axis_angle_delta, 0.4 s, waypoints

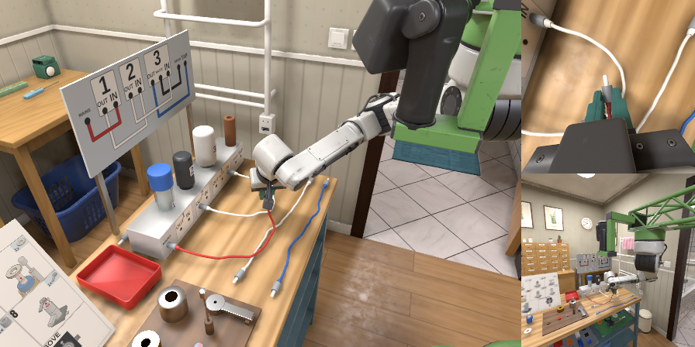R 760 -125 53, 23 -40 -89, -86 -50 0, 14. Base. Camera 466 644 712, 30 -75 -58, -93 -37 0

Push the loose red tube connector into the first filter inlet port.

position: 3.9 6.7 0.7; rotation: 0.02 0.01 1.00 25.2; gripper: 0.0
base: 0.0 0.0 0.0
